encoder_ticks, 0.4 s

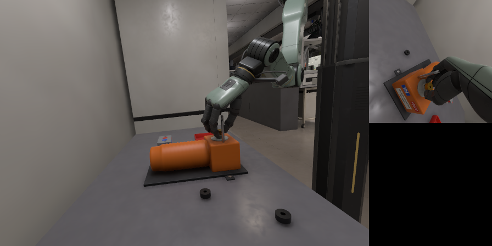R joints -62 12 97 -30 -80 15, 426 430 126, 20 -27 -94, 79 61 0, 19, tips 19 38 148, 30 77 150, 8 76 149, -13 48 75. Torso joints 771. Camera 391 964 260, 27 -94 -19, -96 -26 -10
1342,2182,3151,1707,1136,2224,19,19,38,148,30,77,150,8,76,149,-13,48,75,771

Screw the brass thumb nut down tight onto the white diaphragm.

1304,2319,2948,1569,921,2619,4,22,59,141,29,65,146,7,65,145,-13,50,70,771
